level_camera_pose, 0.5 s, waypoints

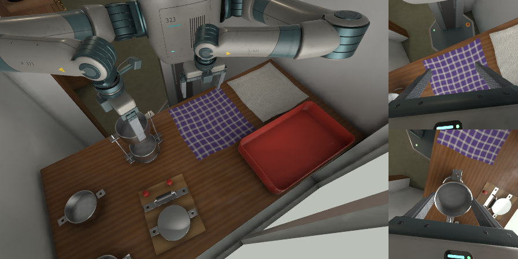R -217 534 343, -1 100 0, 65 0 -76, 101. L 7 596 543, -7 97 22, 96 0 29, 128. Base. Camera 1527, -3 86 52, 100 3 0
R446634336499600500565500424101 L502649386493597522596500529128 B500500500

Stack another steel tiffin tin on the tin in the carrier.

R446656336500600500565500424091
